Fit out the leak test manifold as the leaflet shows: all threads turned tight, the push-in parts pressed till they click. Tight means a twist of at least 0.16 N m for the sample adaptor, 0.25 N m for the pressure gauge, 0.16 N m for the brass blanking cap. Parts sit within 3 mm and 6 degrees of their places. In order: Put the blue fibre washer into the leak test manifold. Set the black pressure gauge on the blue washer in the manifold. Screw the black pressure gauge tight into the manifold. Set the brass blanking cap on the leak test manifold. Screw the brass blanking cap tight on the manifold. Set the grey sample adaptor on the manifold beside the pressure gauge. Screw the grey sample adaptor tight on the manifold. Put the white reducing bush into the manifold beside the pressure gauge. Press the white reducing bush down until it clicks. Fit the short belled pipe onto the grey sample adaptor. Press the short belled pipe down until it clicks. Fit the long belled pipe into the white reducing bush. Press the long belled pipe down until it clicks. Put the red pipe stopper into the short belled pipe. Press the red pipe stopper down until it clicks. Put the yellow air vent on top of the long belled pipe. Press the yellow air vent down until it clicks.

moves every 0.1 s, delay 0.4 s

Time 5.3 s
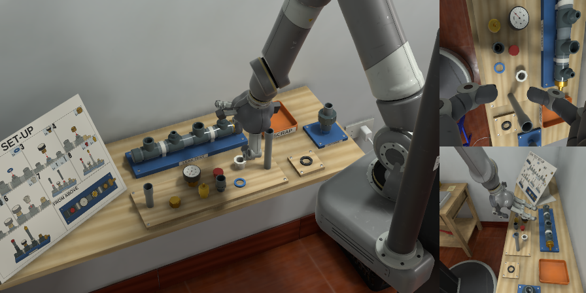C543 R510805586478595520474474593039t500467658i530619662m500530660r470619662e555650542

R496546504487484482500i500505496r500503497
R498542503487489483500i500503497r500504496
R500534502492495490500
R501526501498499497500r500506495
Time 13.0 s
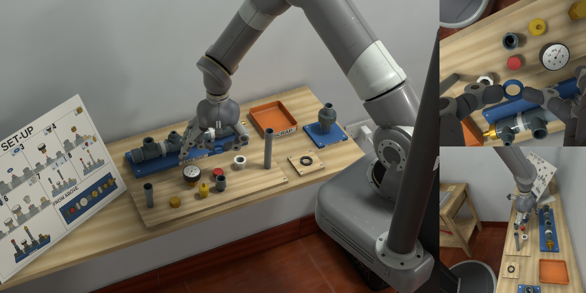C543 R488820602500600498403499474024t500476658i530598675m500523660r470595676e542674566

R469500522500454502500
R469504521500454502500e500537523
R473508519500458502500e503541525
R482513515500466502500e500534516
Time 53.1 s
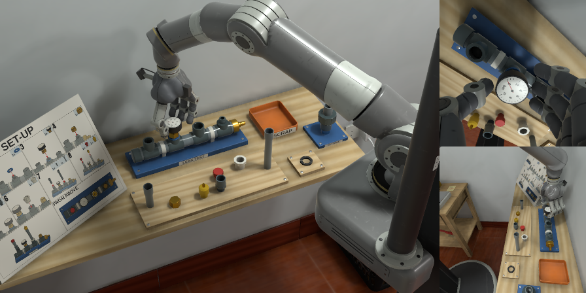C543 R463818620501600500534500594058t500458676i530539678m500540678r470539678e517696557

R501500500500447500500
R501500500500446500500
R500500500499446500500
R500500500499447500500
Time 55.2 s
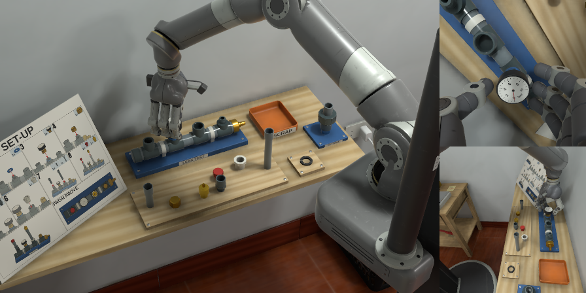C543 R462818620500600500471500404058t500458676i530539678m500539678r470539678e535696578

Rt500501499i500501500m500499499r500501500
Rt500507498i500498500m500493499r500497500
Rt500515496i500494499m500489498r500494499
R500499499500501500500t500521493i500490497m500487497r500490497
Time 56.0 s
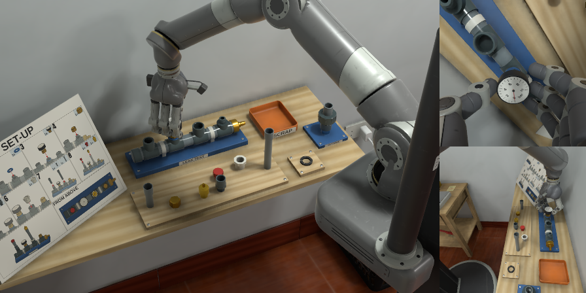C543 R463818620500600501470500405044t500468675i530527677m500535678r470526676e535696578

R499499498500545500500t500510497i500503501m500488498r500502501
R499499498500550500500t500507498i500504501m500490498r500504501
R498499498500554500500t500505499i500504501m500491499r500504501
R498499499501555500500t500505499m500490499
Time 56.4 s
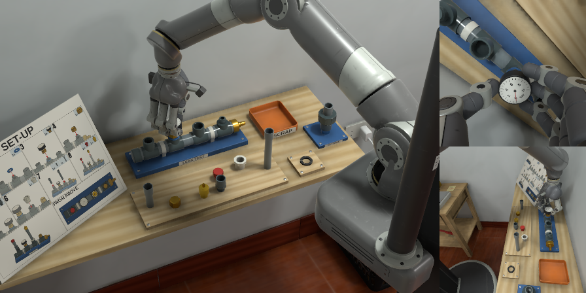C543 R463818621500600500444500417044t500469675i530522676m500536678r470521675e534696576

R498499499501555500500t500507498m500490498
R499500499500555500500t500508498
R499500500500555500500t500509498
R499499500500555500500t500510498
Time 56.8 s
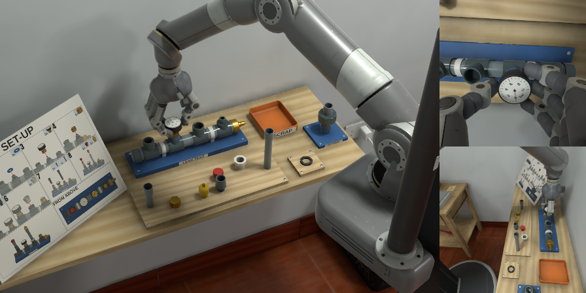C543 R463818620500600500400500490045t500467676i530526677m500535679r470526677e529694571

R499499500500555500500i500499500m500490498r500499500
R499500501500555500500
R499500501500555500500
R499500501501556500500
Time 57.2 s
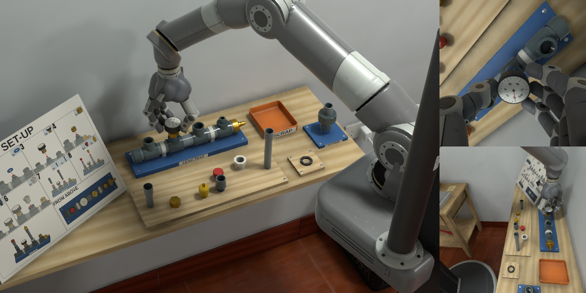C543 R463818620501600500420500559045t500466676i530527677m500534678r470526677e525694566

R499500501501558500500t500508498i500501500m500491498r500501500
R500500501500558500500
R500500502500557500500m500492498
R500500502500557500500
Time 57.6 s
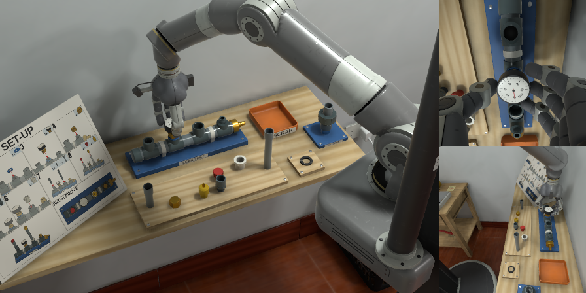C543 R463818620500600499502501600044t500466676i530526677m500534678r470525677e520695560

R501500501501557500500m500491498
R501500501501558500500t500509498
R501499501500553500500
R501499501500542500500
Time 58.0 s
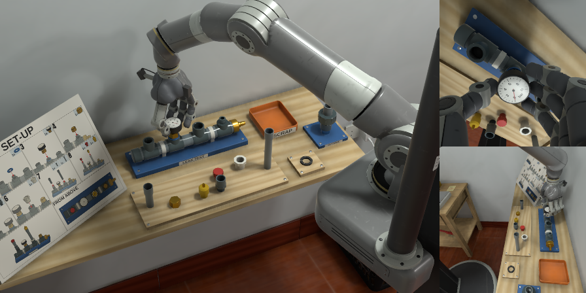C543 R462818620500600499571501571045t500466676i530527677m500534678r470526677e515697554

R501500501500528499500
R502499501500513500500
R501500500500503500500
hold
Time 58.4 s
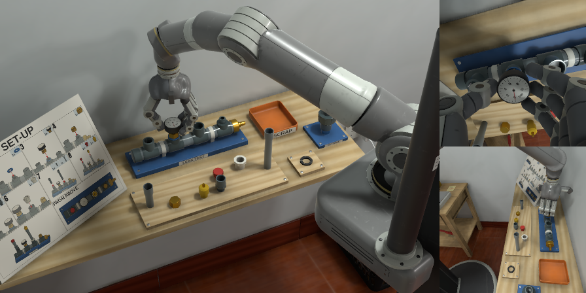C543 R462818620499600499600501496045t500466676i530527677m500534678r470526677e510700548

Rt500508498
R502500500500502500500t500514496i500497499m500488497r500497499
R502500500500506500500t500524492i500491498m500482496r500492498
R502500500500510500500t500530489i500489497m500479495r500489497
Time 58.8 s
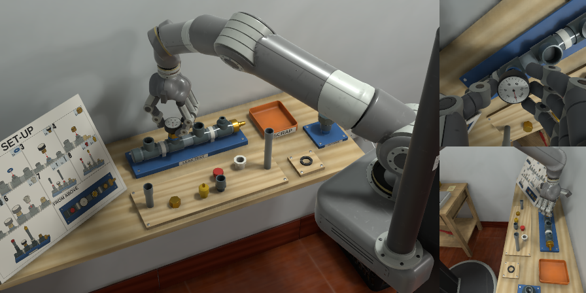C543 R462818620499600500598500478044t500467676i530527677m500534678r470526677e510701548

R502500500500516500500t500529488m500479494
R503500500500521500500t500530488i500493498m500475493r500493498
R503499500500525500500t500530488m500474493r500495499
R503499499500526500500i500495499r500496499
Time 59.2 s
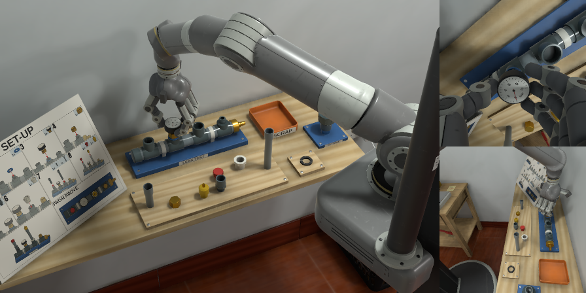C543 R462818620499600500596501471043t500469676i530520675m500535678r470519675e509701547

R503499499500521500500i500496499
R503499499500514500500
hold
hold
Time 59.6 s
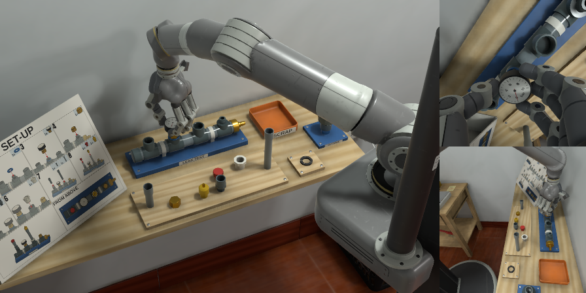C543 R462818620500600500583500444042t500469676i530517675m500535678r470516675e507704545

R501499500500500500500
hold
hold
hold
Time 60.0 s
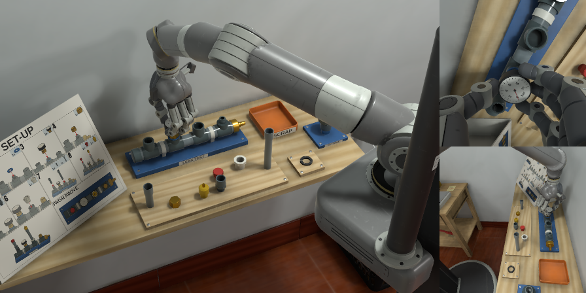C543 R462818620500600500574500433042t500469676i530517675m500535679r470516675e507704544

R501499500500500500500m500472492
hold
hold
hold
hold
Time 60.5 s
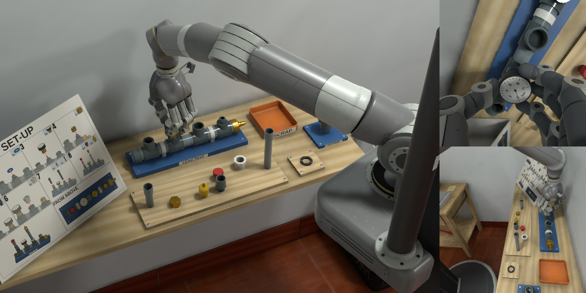C543 R462818620500600500575500434042t500470675i530517675m500536679r470516675e507705544

R502500499500503501500t500515495i500498499m500485497r500499499
R503500498500505501500t500499500i500499500m500499500r500499500
Rt500499500i500502500m500501500r500501500
R502500499500501500500t500498500i500504500m500503500r500503500
R502500499t500498499i500505500m500504500r500505500
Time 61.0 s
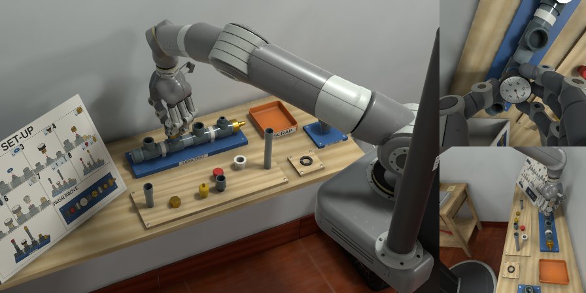C543 R462818620500600500574500433043t500469676i530517675m500536679r470516675e507705544

R502499499500498500500t500494500i500514502m500507500r500515502
R501493495503491503500t500491499i500517502m500506499r500518502
R501487490506482507500t500491500i500514502m500502499r500516502
R502486480510470509500t500496500i500508501m500497499
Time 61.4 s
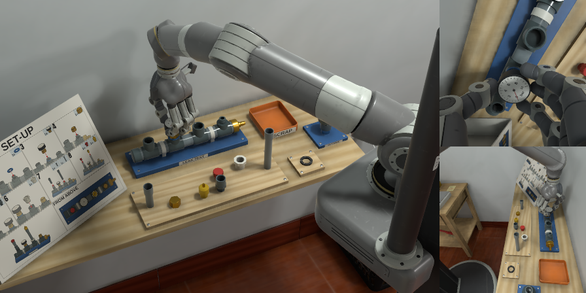C543 R462818620500600500573500432050t500465676i530520675m500538679r470519675e507704544

R504491473514461509500t500500501i500504501r500505501
R503496465516455507500t500502500
R503500462517452503500i500502500
R504504461517451499500t500501500i500501500
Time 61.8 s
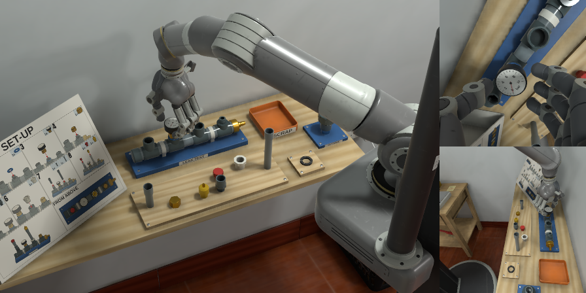C543 R463814616490599507588513455062t500457676i530537677m500542678r470537677e511691539

R503507460516451495500
R502509460515451491500
R501511460513452487500
R501514460509452484500
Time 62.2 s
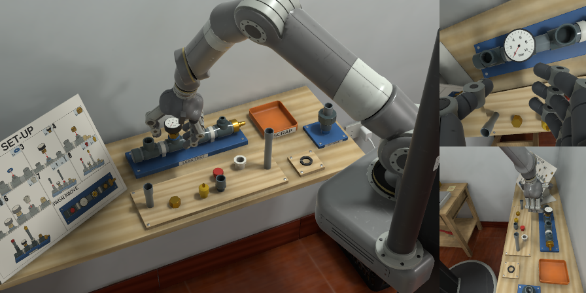C543 R464814600474595518594520528058t500458676i530539678m500540678r470539678e522673537

R501516462505452482500
R500519467501454481500
R500522472498458481500
R500521481497467485500
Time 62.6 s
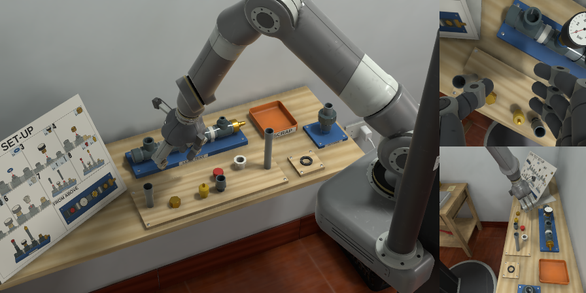C543 R465819579479596517540493591058t500458676i530539678m500540678r470539678e523671533

R500519489496477490500
R500511496497488495500
hold
R500500500500500500500
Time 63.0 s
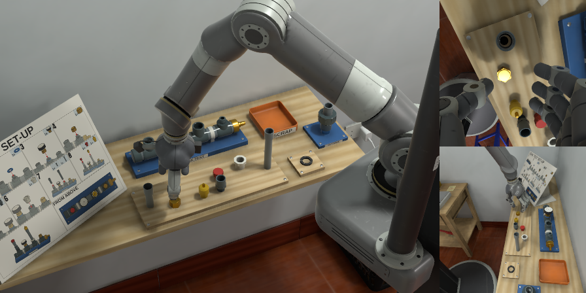C543 R465829568496600508481492598058t500458676i530539678m500540678r470539678e516678531

hold
Rt500503500i500497500m500497500r500497500
R500504500t500505500i500495500m500495500r500496500
R500508500t500505500r500496500
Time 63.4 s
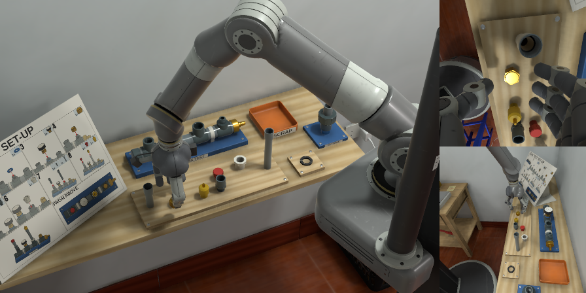C543 R465831568499600506474494596058t500458676i530539678m500540678r470539678e515681533

R500512500t500505500i500495500m500495500r500496500
R500514500t500501500i500501500m500500501r500500501
R501513500t500507499i500497500m500497500r500497500
R501509500t500503500i500498500
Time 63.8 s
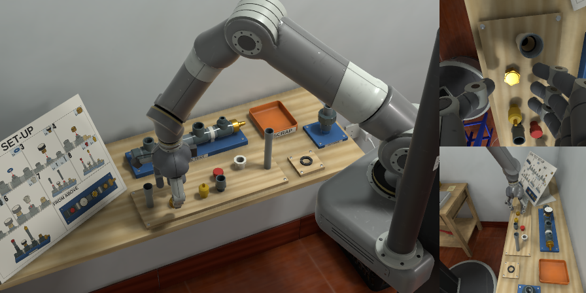C543 R465833568499600506474494596050t500462676i530535678m500536678r470535678e514682534

R500506500t500506498i500497499m500496499r500496499
R500506500t500499500i500499500m500498500r500499500
R500504500
Rt500498501
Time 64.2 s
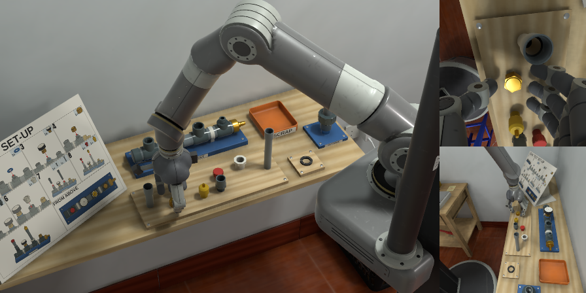C543 R465838568499600506474494596042t500467676i530532678m500533678r470533678e512686535

hold
hold
Rt500507500i500493500m500493500r500493500
Rt500511500i500489500m500489500r500488500
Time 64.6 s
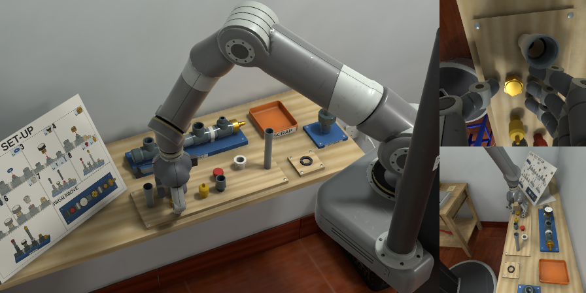C543 R465839568499600506474494596042t500466676i530532678m500531678r470532678e511687535

Rt500502500i500499500m500499500r500499500
Rt500506498i500498499m500497499r500498499
Rt500509497i500496499m500495499r500496499
Rt500511497i500494499m500493499r500494499
Rt500508498
Rm500493498
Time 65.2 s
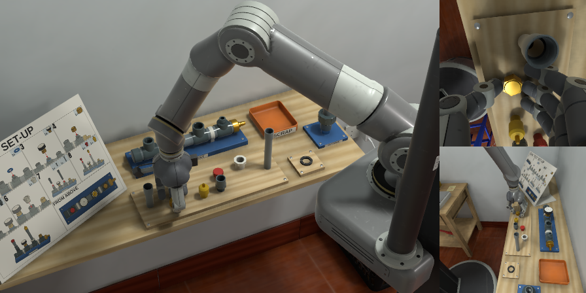C543 R465839568499600506474494596029t500473676i530526678m500525678r470526678e511687535

R500496500i500498500m500491498r500498500
R500487500
R500480500
R501477500t500506499i500499500m500491497r500499500e511483500
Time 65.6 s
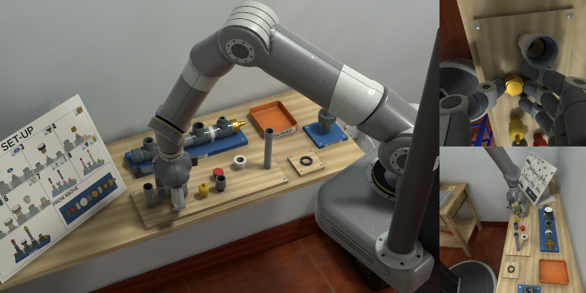C543 R465839568499600506474494596024t500478674i530521677m500525678r470521677e511687535

R501481500e509486500
R500490501
hold
Rt500507498i500499500m500490497r500499500
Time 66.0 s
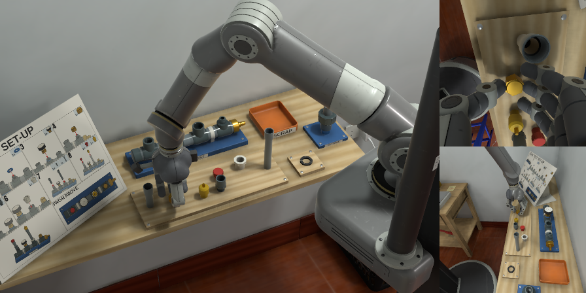C543 R465833568499600506474494596024t500478674i530519677m500525679r470519677e515682534

R500500500
R501495503500495500500
R504486508499484499500
R509479518498472499500
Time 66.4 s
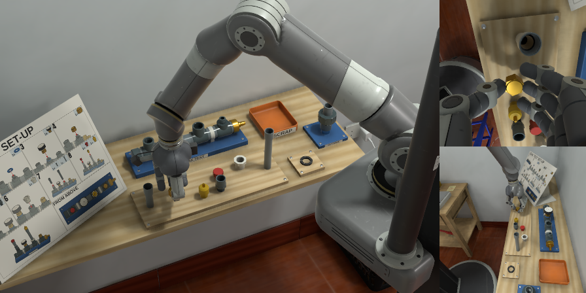C543 R465829568499600506474494596024t500478675i530518677m500525679r470519677e516680534

R514478530498462499500
R518480538498457499500
R519484540498457499500
R519487540498458499500
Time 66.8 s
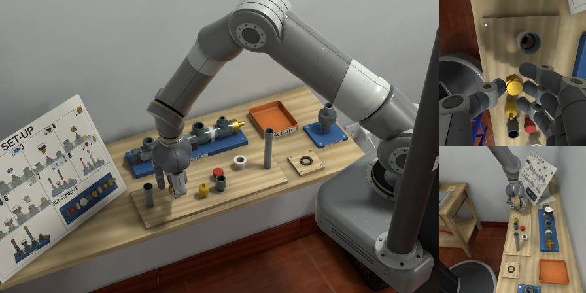C543 R466825570499600505458495591023t500478675i530518677m500525679r470518677e520676539

R519489541498458500500
R519490541498459500500
R520492541498459500500
R519493540498459501500
